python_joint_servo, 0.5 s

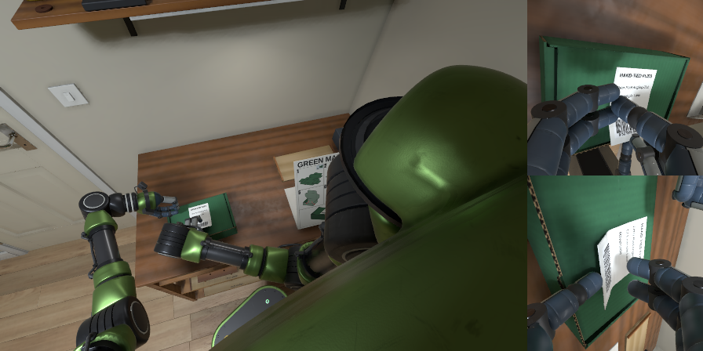R joints -38 -2 104 -8 -107 62, 456 -66 915, 59 -40 -70, 67 -23 70, 22, tips 0 -20 145, 12 19 146, -12 18 146. L joints -10 25 64 70 -96 87, 560 -39 936, -15 -48 -87, -26 -83 50, 0, tips 0 5 144, 12 -5 146, -12 -3 145. Torso joints 717. Base. Head -41 57. Camera 86 -46 1709, 40 -36 -84, -66 -75 0
right.servo_j([-0.667, -0.032, 1.823, -0.143, -1.868, 1.088])
right.gripper.move(0.022)
right.move_thumb(0.000, -0.020, 0.145)
right.move_index(0.012, 0.019, 0.146)
right.move_middle(-0.012, 0.018, 0.146)
left.servo_j([-0.177, 0.445, 1.115, 1.218, -1.681, 1.514])
left.gripper.move(0.000)
left.move_thumb(0.000, 0.005, 0.144)
left.move_index(0.012, -0.005, 0.146)
left.move_middle(-0.012, -0.003, 0.145)
torso.move(0.717)
base.move(0.000, 0.000, 0.000)
head.move(-0.721, 1.001)

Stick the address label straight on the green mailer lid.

right.servo_j([-0.646, -0.020, 1.801, -0.104, -1.883, 1.074])
right.move_thumb(0.000, -0.020, 0.146)
left.move_thumb(0.000, 0.005, 0.143)
left.move_middle(-0.012, -0.004, 0.146)
